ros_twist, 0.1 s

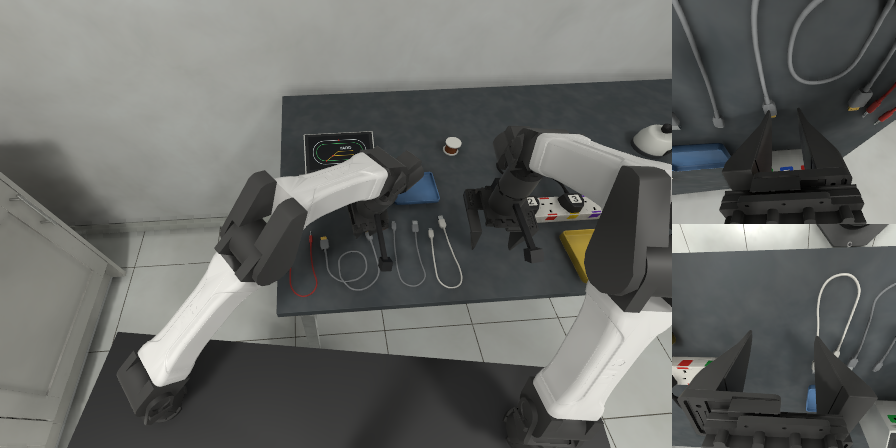R 397 -300 81, 3 -5 -100, -3 100 -5, 75. L 440 -28 22, 32 19 -93, -33 94 8, 32. Camera 24 6 693, 55 4 -84, 8 -100 0

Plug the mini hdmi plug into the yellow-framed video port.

right_twist: {linear: {x: 0.000, y: 0.000, z: 0.000}, angular: {x: 0.00, y: 0.00, z: 0.00}}
right_gripper: {position: 0.075}
left_twist: {linear: {x: 0.000, y: 0.000, z: 0.000}, angular: {x: -0.02, y: -0.02, z: 0.01}}
left_gripper: {position: 0.032}
